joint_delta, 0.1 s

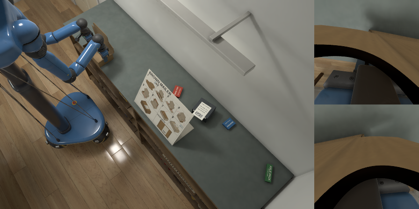R joints -18 6 99 0 -105 16, 449 -93 47, 0 0 -100, 4 -100 0, 9. L joints -15 3 100 1 -102 17, 441 116 31, 0 -2 -100, 3 -100 2, 14. Torso joints 788. Base. Camera 80 -1269 1574, 26 37 -89, 79 -61 -2

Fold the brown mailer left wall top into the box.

R501500499502502498491 L495501496489500503515 B500500500
